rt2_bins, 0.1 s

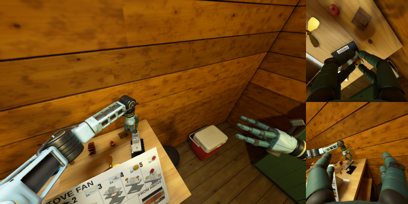R 438 -328 370, 60 80 -7, 73 -58 -37, 112, tips 19 -66 131, 19 66 131, -19 66 131, -19 -66 131. L 575 169 136, 1 0 -100, 97 -24 1, 6, tips 19 11 132, 19 -11 131, -19 -11 131, -19 11 131. Base. Camera 139 5 713, 78 5 -62, 7 -100 0

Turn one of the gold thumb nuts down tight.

0 128 128 128 128 128 128 0 128 128 128 128 128 128 128 128 128 128 128 128 131 128 127 128 128 86 242 128 128 128 128 128 128 128 128 128 128 128 128 128 128 128
